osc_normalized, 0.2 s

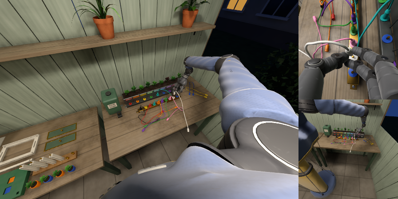R 741 -625 951, -19 55 -82, 97 0 -23, 0, tips 0 -10 174, 15 17 178, -15 1 173. Base. Camera 131 -42 1736, 61 -26 -75, -40 -92 0

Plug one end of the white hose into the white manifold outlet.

[0.016, -0.001, -0.101, 0.006, 0.002, -0.003, 1.00, 0.000, -0.057, 0.032, 0.000, 0.050, 0.028, 0.000, 0.048, 0.026, 0.000, 0.000, -0.002]
